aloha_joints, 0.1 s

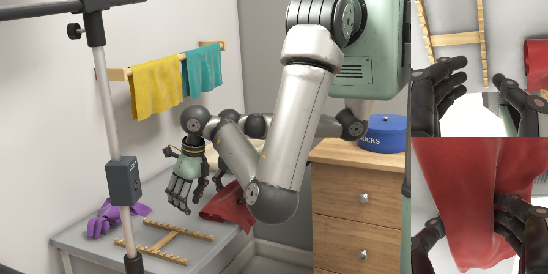R joints 7 -4 -36 94 10 -102 -156, 432 15 789, -1 2 -100, -100 -5 1, 56, tips 0 -49 144, 23 24 146, 0 24 146, -23 25 146. L joints 3 29 -33 122 67 -110 54, 433 244 871, 21 0 -98, -15 -99 -4, 34, tips 0 27 145, 23 -25 146, 0 -25 147, -23 -25 147. Torso joints 802. Base. Camera -245 1092 1393, 55 -78 -31, -83 -55 -9
[0.052, 0.506, -0.574, 2.135, 1.174, -1.912, 0.947, 0.27, 0.000, 0.027, 0.145, 0.023, -0.025, 0.146, 0.000, -0.025, 0.147, -0.023, -0.025, 0.147, 0.128, -0.074, -0.635, 1.634, 0.177, -1.780, -2.724, 0.44, 0.000, -0.049, 0.144, 0.023, 0.024, 0.146, 0.000, 0.024, 0.146, -0.023, 0.025, 0.146, 0.802, 0.000, 0.000, 0.000]

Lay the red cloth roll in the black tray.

[0.053, 0.506, -0.574, 2.134, 1.173, -1.914, 0.947, 0.27, 0.000, 0.027, 0.145, 0.023, -0.025, 0.146, 0.000, -0.025, 0.147, -0.023, -0.025, 0.146, 0.128, -0.076, -0.632, 1.625, 0.175, -1.781, -2.726, 0.30, 0.000, -0.031, 0.143, 0.023, 0.016, 0.145, 0.000, 0.016, 0.145, -0.023, 0.017, 0.145, 0.802, 0.000, 0.000, 0.000]
